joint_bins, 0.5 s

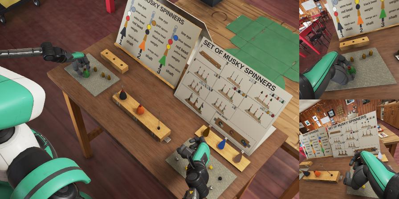R joints 62 88 -77 110 -44 17 -173, 490 -264 155, 12 81 -58, 99 -15 1, 11, tips 18 28 106, 18 65 107, 6 43 74, -10 40 66, -22 39 60. L joints 17 77 -33 104 60 -35 51, 494 360 28, 9 -34 -94, -97 -25 0, 11, tips 15 -28 124, 15 -64 125, 6 -44 69, -9 -40 61, -21 -39 56. Torso joints 311. Base. Camera -10 -590 1181, 42 43 -80, 72 -69 1

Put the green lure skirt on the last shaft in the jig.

128 128 128 128 129 128 127 29 128 128 128 128 128 128 128 128 128 128 128 128 128 128 128 133 143 135 140 142 119 130 0 128 128 128 128 129 128 128 128 124 128 128 126 127 128 126 128 128 128 128
